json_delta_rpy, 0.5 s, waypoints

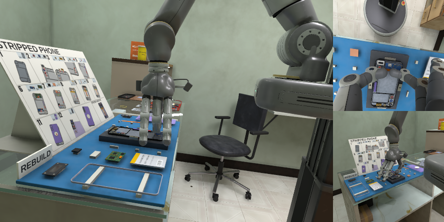R 427 182 45, -8 3 -100, -36 93 5, 4, tips 0 -15 158, 30 114 166, 0 12 160, -30 107 170. Base. Camera 192 749 240, 34 -92 -21, -93 -37 10

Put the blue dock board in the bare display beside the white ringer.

{"arm": {"position": {"x": 0.3, "y": -0.1, "z": -9.0}, "rotation": {"roll": -1.1, "pitch": -1.7, "yaw": 0.0}, "grip": 0.00, "thumb": {"thumb_x": 0.0, "thumb_y": 3.1, "thumb_z": -1.6}, "index": {"index_x": 0.0, "index_y": 1.4, "index_z": -0.8}, "middle": {"middle_x": 0.0, "middle_y": -4.0, "middle_z": -2.3}, "ring": {"ring_x": 0.0, "ring_y": -0.7, "ring_z": 0.6}}, "base": {"forward": 0.1, "left": 0.0, "turn_left": 0.0}}
